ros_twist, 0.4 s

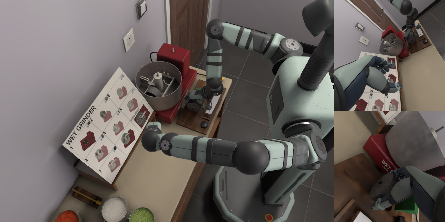R 424 -213 861, -1 0 -100, 94 -35 0, 81, tips 13 -9 103, 18 88 105, 4 89 106, -11 89 102. L 563 151 1146, 1 0 -100, -17 98 0, 45, tips 12 -11 104, 18 -68 106, 3 -68 105, -10 -69 102. Base. Camera 450 640 2085, 8 -55 -83, -100 -9 -4

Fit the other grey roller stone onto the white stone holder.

right_twist: {linear: {x: 0.000, y: -0.001, z: -0.004}, angular: {x: 0.00, y: 0.00, z: 0.00}}
right_gripper: {position: 0.081}
right_thumb: {thumb_x: -0.001, thumb_y: 0.008, thumb_z: 0.001}
right_index: {index_x: 0.000, index_y: 0.000, index_z: 0.000}
right_middle: {middle_x: 0.000, middle_y: 0.000, middle_z: 0.000}
right_ring: {ring_x: 0.000, ring_y: -0.004, ring_z: 0.000}
left_twist: {linear: {x: 0.000, y: 0.000, z: 0.000}, angular: {x: 0.00, y: 0.00, z: 0.00}}
left_gripper: {position: 0.045}
left_thumb: {thumb_x: 0.000, thumb_y: 0.000, thumb_z: 0.000}
left_index: {index_x: 0.000, index_y: 0.000, index_z: 0.000}
left_middle: {middle_x: 0.000, middle_y: 0.000, middle_z: 0.000}
left_ring: {ring_x: 0.000, ring_y: 0.000, ring_z: 0.000}
cmd_vel: {linear: {x: 0.000, y: 0.000}, angular: {z: 0.000}}
